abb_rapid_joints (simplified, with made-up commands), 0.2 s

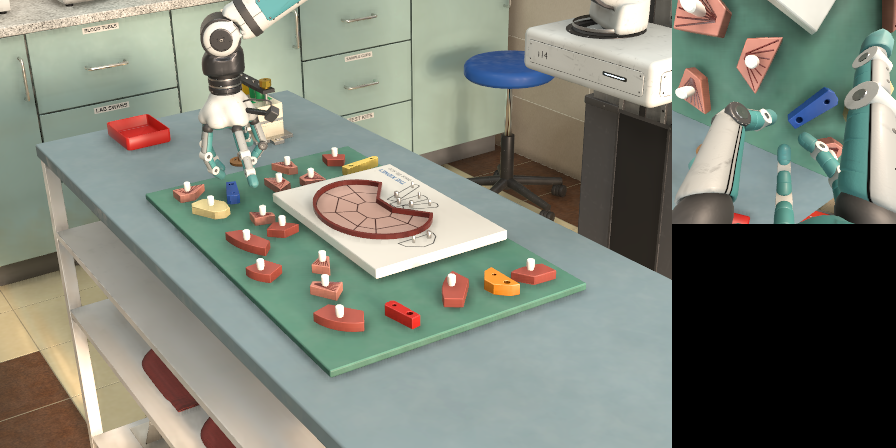R joints 23 66 54 0 60 1, 712 -282 894, 0 0 -100, 91 -41 0, 38, tips 0 -27 146, 109 -35 133, 16 22 147, -16 22 147, -109 -35 133. Torso joints 741. Base. Camera 1436 1347 1586, -45 -79 -42, -86 52 -4
MoveAbsJ [23.5,66.1,53.9,0.1,59.8,0.9], v10, fine, tool0;
g_MoveTo 37.9;
Set_thumb [0.0,-27.4,146.4];
Set_index [109.2,-35.4,132.6];
Set_middle [15.6,21.7,146.6];
Set_ring [-15.6,21.7,146.6];
Set_little [-108.8,-35.5,132.9];
Set_torso [741.1];
Set_base [0.0,0.0,0.0];

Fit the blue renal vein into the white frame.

MoveAbsJ [22.6,66.3,53.4,0.1,60.1,1.8], v20, fine, tool0;
Set_thumb [0.0,-27.5,146.3];
Set_index [113.2,-36.3,128.6];
Set_middle [15.7,22.1,146.7];
Set_ring [-15.7,22.0,146.7];
Set_little [-112.8,-36.2,128.9];
